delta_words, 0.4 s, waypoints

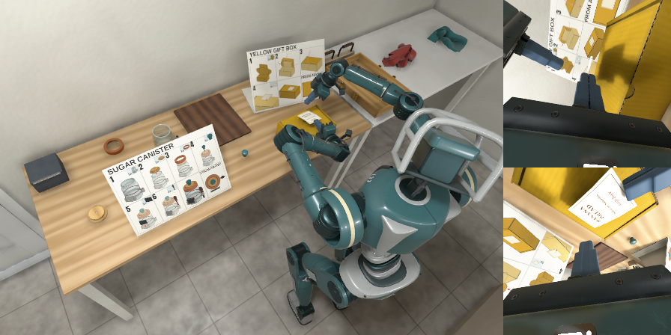R 319 962 1043, -42 91 1, -3 -1 -100, 0. L 363 1013 964, -32 16 93, 9 99 -14, 0. Base. Camera 1159, 6 82 57, 100 -7 0

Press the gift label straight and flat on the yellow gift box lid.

R right 4 down 46 near 7 open 1 L down 22 near 3 tipaway 0 B500500500
